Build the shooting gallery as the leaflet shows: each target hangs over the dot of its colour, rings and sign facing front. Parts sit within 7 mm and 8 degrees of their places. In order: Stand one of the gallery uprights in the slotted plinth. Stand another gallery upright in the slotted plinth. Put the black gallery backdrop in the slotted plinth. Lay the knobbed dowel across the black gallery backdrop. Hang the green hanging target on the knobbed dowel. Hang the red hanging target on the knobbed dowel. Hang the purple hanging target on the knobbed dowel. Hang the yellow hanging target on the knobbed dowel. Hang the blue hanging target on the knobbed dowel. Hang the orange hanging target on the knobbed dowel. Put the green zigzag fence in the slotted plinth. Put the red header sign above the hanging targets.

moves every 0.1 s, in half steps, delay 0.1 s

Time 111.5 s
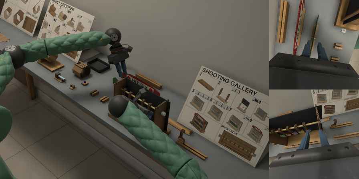C536 R525737537554559560574500433032e569727404 L494757638528593475433500426024e360715606

R585540446e496526394
R587538463501500497500e493524413
R590540477501500497500e492526429
R574540499e496522466 Le520512499
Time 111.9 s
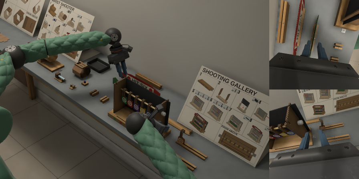C536 R543746526555557561574500433032e568732381 L494756638528593475433500426024e360716606

R558540515502500499500
R533526523
R518510517
R504504507
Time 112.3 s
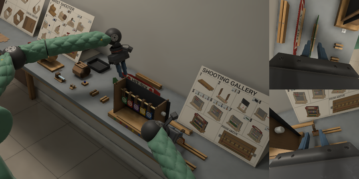C536 R557754528555556562574500433032e568736376 L494757638528593475433500426024e361716606

hold
hold
hold
hold
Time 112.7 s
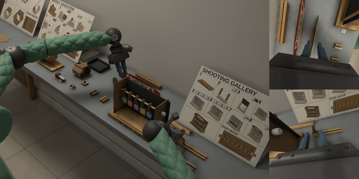C536 R557755529555556562574500433032e568736376 L494756638528593475433500426024e361716606

hold
R496496502
hold
R496496502
hold
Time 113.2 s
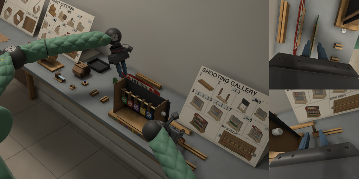C536 R557755530555556562574500433032e568736377 L494756638528593475433500426024e361716606

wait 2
R500500504
R505504509
R509510513
R513512516500502500500
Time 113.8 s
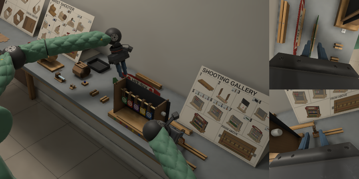C536 R558756531555556562574500433032e568737378 L494756638528593475433500426024e361716606

R516512517
R513512516
R511510512
R508506511
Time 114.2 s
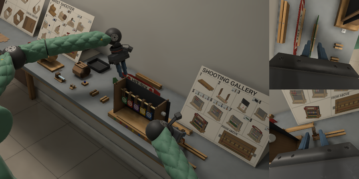C536 R561759534556556561574500432032e568738380 L494757638528593475433500426024e361716606

R504502507
Re501498515
R497496499
R497494499499500498468
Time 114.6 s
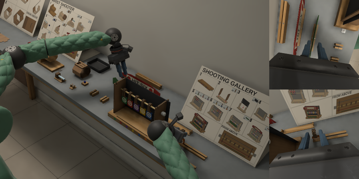C536 R563761536556556561574500433032e568739381 L494756638528593475433500426024e360716606

hold
hold
hold
hold
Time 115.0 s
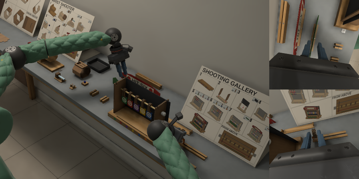C536 R563760536556556561574500433011e568738382 L494756638528593475433500426024e361717606

hold
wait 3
R497486499
R497474499
R497452499
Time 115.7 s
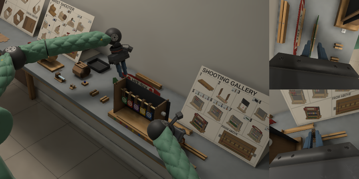C536 R563759536556556561574500432011e568738382 L494757638528593475433500426024e361717606

R497432499500502500500
R495412498e502472521
R489408497500504500500e503468523
R473424492500504500500e501474524
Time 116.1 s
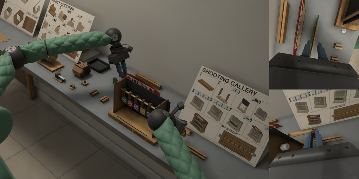C536 R562745536557556560573500432011e568734383 L494756638528593475433500426024e360716606

R451450485500506500500e502484526
R425470478500506500500e502492530
R407486474500506500500e502492533
R396498471500508500500e502492542
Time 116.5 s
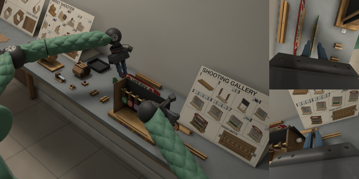C536 R551735532559556558570500429011e569728386 L494756638528593475433500426024e360716606

R396500474500508500500
R395498490500506500500
R400504508498504501500
R420504529498504501500
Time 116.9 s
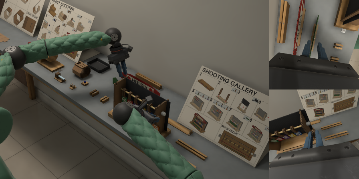C536 R529736528562556556567500426011e569726396 L494756638528593475433500426024e361716606

R446504544
R482504548e494504562
R509502547e496506539
R527500542e499506519
